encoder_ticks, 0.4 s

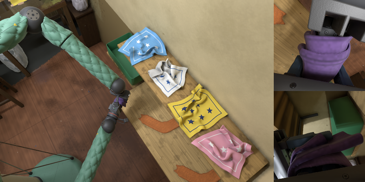R joints 13 12 -38 88 -119 -4 -134, 814 63 947, 83 55 6, 5 3 -100, 11. L joints 86 22 -122 86 80 -58 105, 810 62 931, 9 6 -99, -56 83 0, 48. Torso joints 930. Base. Camera 624 -423 2079, 23 37 -90, 83 -55 -2
2200,2190,1617,3047,698,2003,524,11,3025,2296,661,3032,2960,1392,3238,48,930,0,0,2048

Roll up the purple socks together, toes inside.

2200,2190,1618,3047,698,2003,524,11,3025,2297,662,3031,2961,1392,3235,72,930,0,0,2048
